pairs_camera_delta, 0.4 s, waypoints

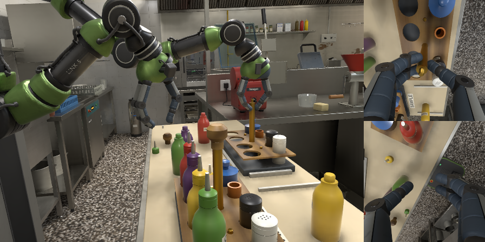R -53 -5 607, 5 97 23, -82 17 -55, 38, tips 0 -28 145, 12 27 147, -12 26 146. L 227 -48 818, 1 97 23, 100 0 -3, 7, tips 0 12 144, 12 -12 146, -12 -12 146. Base. Camera 1238, -5 -97 -23

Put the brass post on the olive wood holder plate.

R: position x=+0 y=+0 z=+0 rotation rx=+0.0 ry=+0.0 rz=-0.1 thumb thumb_x=+0 thumb_y=+0 thumb_z=+0 index index_x=+0 index_y=+0 index_z=+0 middle middle_x=+0 middle_y=+0 middle_z=+1 | L: position x=-1 y=+7 z=+2 rotation rx=+0.1 ry=+1.4 rz=+0.4 grip=-7 thumb thumb_x=+0 thumb_y=-12 thumb_z=-5 index index_x=+0 index_y=+11 index_z=-5 middle middle_x=+0 middle_y=+13 middle_z=-6 | base forward=+0 left=+0 turn_left=+0.0
